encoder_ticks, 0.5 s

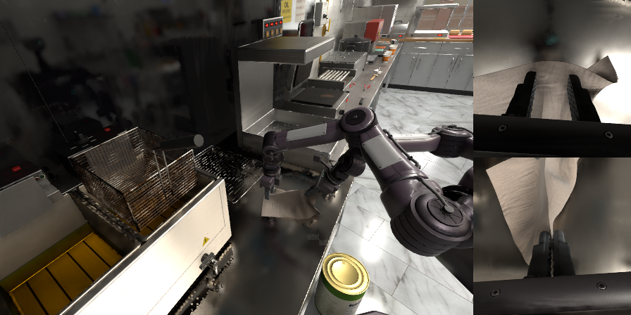R joints 83 -12 -85 78 -65 -28 -60, 454 271 92, 36 44 -82, 77 -64 0, 3. L joints 106 -10 124 75 60 21 72, 565 396 17, 3 3 -100, 76 -65 0, 34. Torso joints 698. Camera -156 626 720, 83 -11 -55, -18 -98 -7
2995,1913,1085,2934,1307,1725,1363,3,3252,1937,3460,2905,2734,2292,2867,34,698

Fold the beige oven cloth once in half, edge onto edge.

2995,1913,1086,2934,1307,1725,1364,5,3232,2126,3573,2678,2883,2497,2980,34,698
